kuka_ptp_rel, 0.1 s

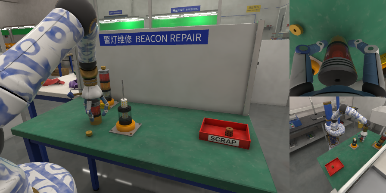R joints 1 49 43 88 -38 58 25, 527 233 40, 0 0 -100, 89 45 0, 60, tips 0 -38 146, 34 19 146, -33 19 147. Torso joints 478. Base. Camera 18 -374 389, 80 51 -33, 53 -85 -3

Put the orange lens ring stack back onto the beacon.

GRIP(51.5)
SET_thumb({thumb_x 0.0, thumb_y 1.7, thumb_z 0.0})
SET_index({index_x -1.5, index_y -0.8, index_z 0.0})
SET_middle({middle_x 1.6, middle_y -0.8, middle_z 0.0})
